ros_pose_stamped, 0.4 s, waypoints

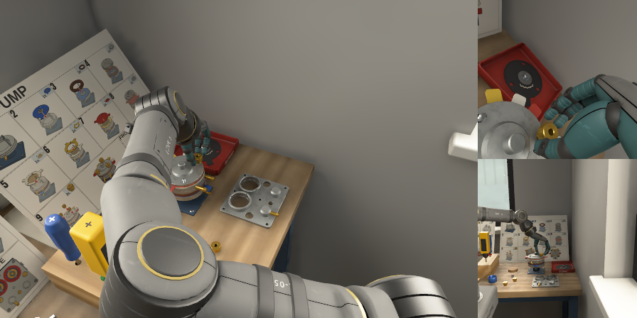R 479 -264 110, 0 1 -100, 6 -100 -1, 23, tips 12 22 105, 20 56 106, 5 57 105. Base. Camera 143 204 638, 33 -64 -69, -90 -43 -3
pose: {position: {x: 0.4793, y: -0.2635, z: 0.1097}, orientation: {x: -1.000, y: -0.028, z: 0.000, w: 0.006}}
gripper: {position: 0.0226}
thumb: {thumb_x: 0.0123, thumb_y: 0.0217, thumb_z: 0.1051}
index: {index_x: 0.0203, index_y: 0.0564, index_z: 0.1057}
middle: {middle_x: 0.0053, middle_y: 0.0574, middle_z: 0.1054}
base: {forward: 0.0000, left: 0.0000, turn_left: 0.000}

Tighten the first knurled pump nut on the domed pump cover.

pose: {position: {x: 0.4772, y: -0.2631, z: 0.1060}, orientation: {x: -0.853, y: -0.523, z: 0.005, w: 0.005}}
thumb: {thumb_x: 0.0125, thumb_y: 0.0213, thumb_z: 0.1051}
index: {index_x: 0.0203, index_y: 0.0558, index_z: 0.1058}
middle: {middle_x: 0.0053, middle_y: 0.0575, middle_z: 0.1056}
base: {forward: 0.0000, left: 0.0001, turn_left: 0.000}
